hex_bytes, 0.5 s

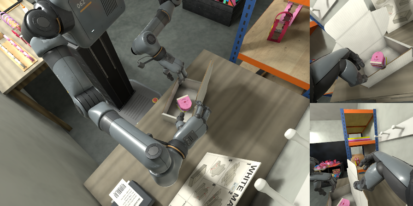R 31 604 286, 4 56 83, 86 -44 25, 50, tips 17 15 124, 27 82 125, 6 81 124, -13 40 66. L -12 755 524, 10 99 -6, -90 12 41, 25, tips 17 -25 123, 25 -68 124, 6 -67 125, -13 -40 67. Base. Camera 869, -13 87 47, 99 15 0

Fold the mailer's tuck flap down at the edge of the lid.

7F48488048008008006FE8078088017FD7F07F38008098098008007F5895857A848297F57BEBC7800800800800800800800800800800800800800800800
